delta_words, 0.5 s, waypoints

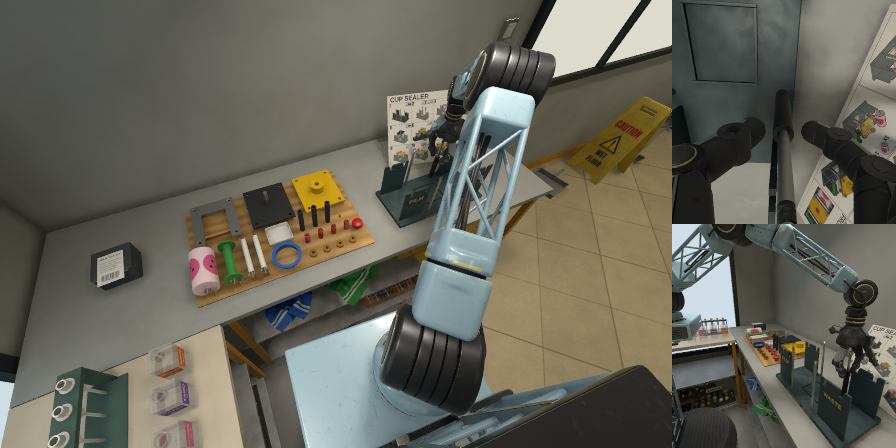R 416 754 913, 0 100 2, -40 -2 91, 33, tips 0 -30 175, 30 122 159, 0 27 178, -30 122 159. Base. Head -19 53. Camera 887, 0 80 60, 100 0 0

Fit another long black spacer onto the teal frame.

R left 1 up 20 open 1t500500500i500503497m500500500r500503497
